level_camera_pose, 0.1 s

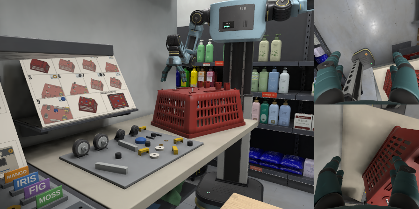R 97 83 1354, 0 100 0, 90 0 -43, 112, tips 19 -66 131, 19 66 131, -19 66 131, -19 -66 131. L 780 -2 1043, 0 100 0, -81 0 -58, 112, tips 19 66 131, 19 -66 131, -19 -66 131, -19 66 131. Base. Camera 303, 0 17 99, 100 0 0
R524521589500600500590500457112t500500500i500500500m500500500r500500500 L695500511500600500419500442112t500500500i500500500m500500500r500500500 B500500500

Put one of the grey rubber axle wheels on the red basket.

R524521588500600500590500457112 B502518475
